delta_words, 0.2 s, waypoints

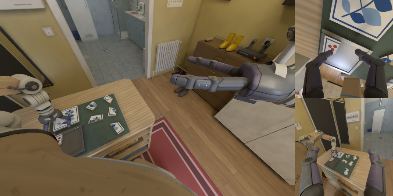R 89 114 188, -88 8 47, 48 20 85, 126, tips 0 -74 146, 0 74 147. L -498 577 241, 0 97 -23, 60 18 78, 59, tips 0 38 146, 0 -37 147. Base. Camera 648, 2 75 66, 100 -2 0

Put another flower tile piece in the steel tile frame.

R right 0 tipaway 0 L right 19 away 30 tipaway 3 ccw 18 tipleft 6 open 1t500500500i500500500
